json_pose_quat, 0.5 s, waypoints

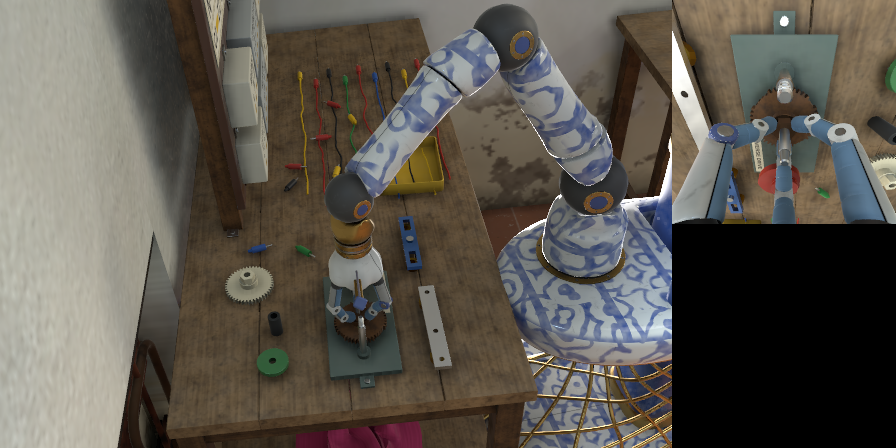R 492 75 56, 0 0 -100, 81 -59 0, 19, tips 0 -18 146, 16 9 145, -15 9 145. Base. Camera 605 931 1037, -8 -74 -67, -98 18 -8
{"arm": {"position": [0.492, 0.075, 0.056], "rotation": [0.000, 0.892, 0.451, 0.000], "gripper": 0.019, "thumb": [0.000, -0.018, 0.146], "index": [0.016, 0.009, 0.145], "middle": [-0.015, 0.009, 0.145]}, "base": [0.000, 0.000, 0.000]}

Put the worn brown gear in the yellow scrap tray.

{"arm": {"position": [0.492, 0.075, 0.075], "rotation": [0.001, 0.892, 0.452, 0.000], "gripper": 0.004, "thumb": [0.000, -0.010, 0.142], "index": [0.005, 0.002, 0.140], "middle": [-0.004, 0.002, 0.139]}, "base": [0.001, -0.001, 0.000]}
